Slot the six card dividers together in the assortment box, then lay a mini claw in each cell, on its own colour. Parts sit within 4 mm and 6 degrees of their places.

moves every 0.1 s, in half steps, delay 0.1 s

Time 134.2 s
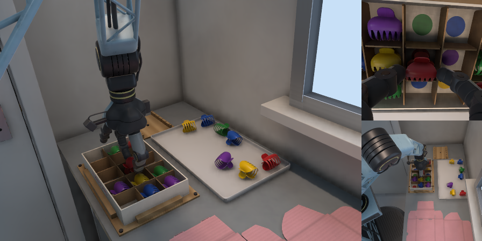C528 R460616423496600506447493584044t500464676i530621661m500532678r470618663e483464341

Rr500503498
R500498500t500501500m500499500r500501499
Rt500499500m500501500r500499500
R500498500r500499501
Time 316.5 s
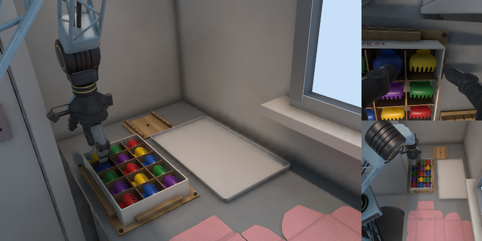C528 R433615438493599511448487584070t500452676i530623659m500545678r470624657e477467355

R499486498
R505478493t500501500
R528474470496500497500
R551478445490500494500e513482451
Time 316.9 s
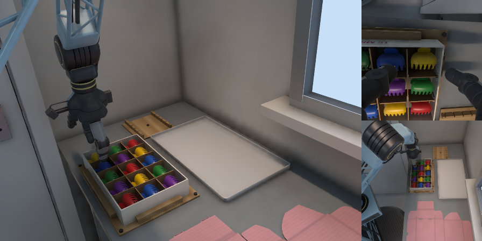C528 R434612437493599511448487584070t500452676i530623659m500545678r470624657e476466353

R572486425487500493500
R578496420485500492500
R561500435487500493500
R537500461491500496500
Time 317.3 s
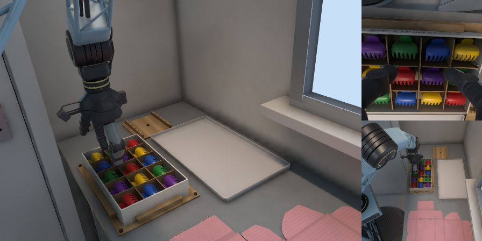C528 R448609422499600503447497585070t500452676i530623659m500545678r470624657e479462342

R516500483
R506500495
hold
hold
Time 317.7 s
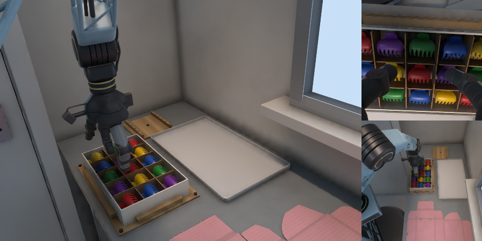C528 R452609418500600500447500585070t500452676i530623659m500545678r470624657e479460339

R490500512
R478500527504500503500
R456500551509500504500e502514530
R439502569513498507500
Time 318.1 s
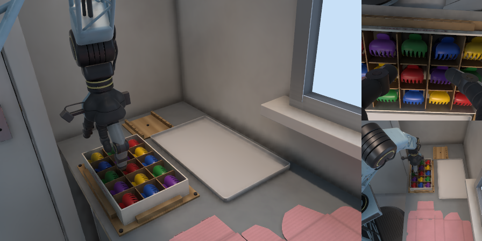C528 R448609422499600502448498585070t500452676i530623659m500545678r470624657e479461341

R431506580513500507500
R435512575513500507500
R455518554510500506500
R478522527506500504500
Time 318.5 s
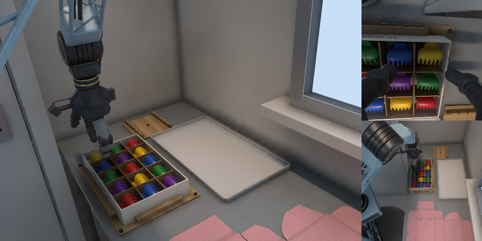C528 R435611437494599510448489584070t500452676i530623659m500545678r470624657e477465351

R492518511
R496510502
R501504497
R504504496
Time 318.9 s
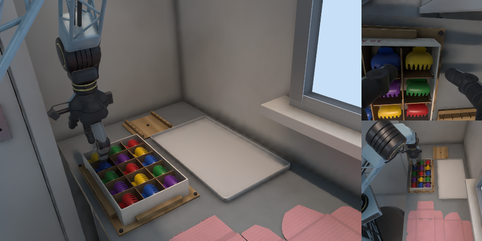C528 R433614440493599511448487584070t500452676i530623659m500545678r470624657e477468356

R504506498
R502508499
R502506495
R500506491
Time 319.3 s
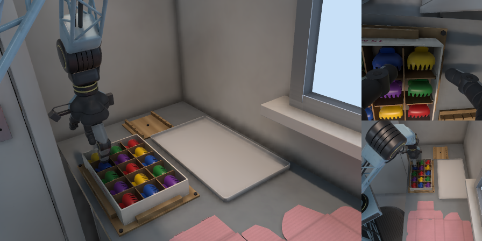C528 R433615439493599511448487584069t500453675i530623659m500545678r470624657e477468356

Rt500499501
R498504496t500498501
R498504496
R496504496t500498501
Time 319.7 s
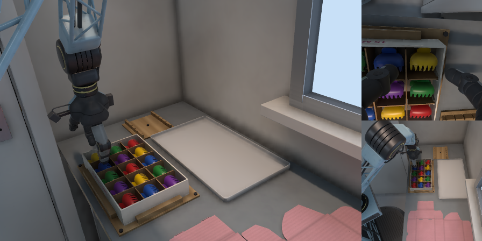C528 R433615438493599511448487584068t500453676i530623659m500545678r470624657e476467356

R496502496t500498501
R496500497e508502494
R496500497e508502494
R498496496
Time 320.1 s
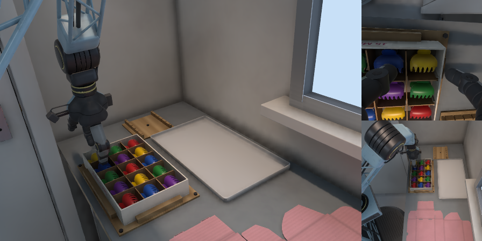C528 R433615438493599511448487584070t500451676i530623659m500545678r470624657e477467355

R498486496
R504478491500500500500
R528474470496500497500t500501499
R552478447491500496500
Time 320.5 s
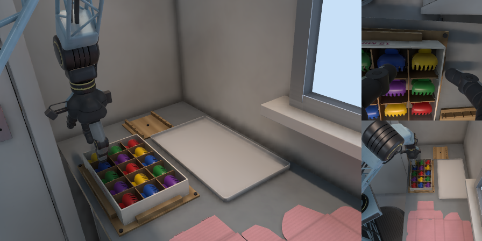C528 R433612436493599511448487584071t500451676i530623659m500545678r470624657e477466353

R573486427487500493500
R578496420485500492500e515484450
R561500438487500493500e513490464
R538500460491500496500e508496480
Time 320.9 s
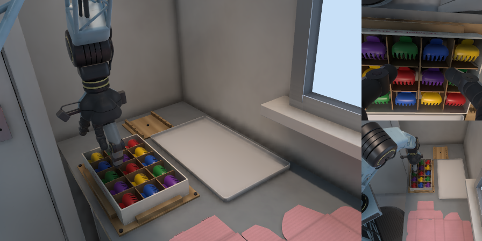C528 R448609421498600503447497585070t500452676i530623658m500545678r470624657e478461342

R516500483
hold
hold
hold
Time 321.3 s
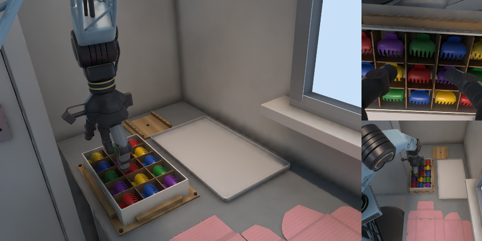C528 R451609418500600500447500585070t500452676i530623658m500545678r470624657e479460339

R513492507
R529480517
R556460535
R575446547
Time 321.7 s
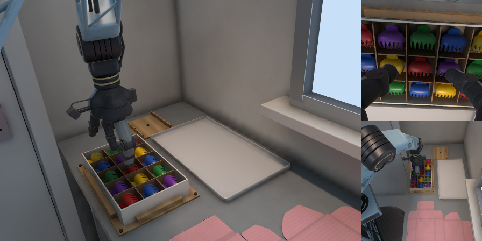C528 R455607420500600500447500585070t500452676i530623658m500545678r470624657e480461338

R567452540
R542468526e516508492
R517486512e508506498
Re500502500
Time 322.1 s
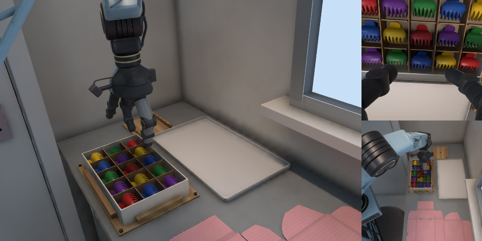C528 R467598428499600500447500585070t500452676i530623658m500545678r470624657e484462335

R500500500
hold
hold
hold
